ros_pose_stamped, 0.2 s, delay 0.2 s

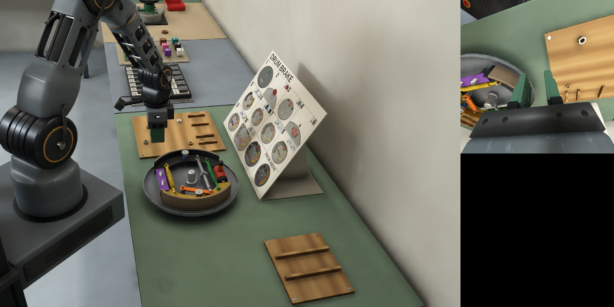R 444 32 91, 0 -1 -100, 69 73 -1, 27. Base. Camera -394 -749 807, 70 44 -56, 57 -82 7
pose: {position: {x: 0.4442, y: 0.0322, z: 0.0911}, orientation: {x: -0.370, y: -0.929, z: 0.005, w: 0.000}}
gripper: {position: 0.0266}
base: {forward: 0.0000, left: 0.0000, turn_left: 0.000}

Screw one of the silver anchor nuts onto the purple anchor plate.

pose: {position: {x: 0.4871, y: 0.1173, z: 0.0571}, orientation: {x: -0.297, y: -0.955, z: 0.000, w: 0.000}}
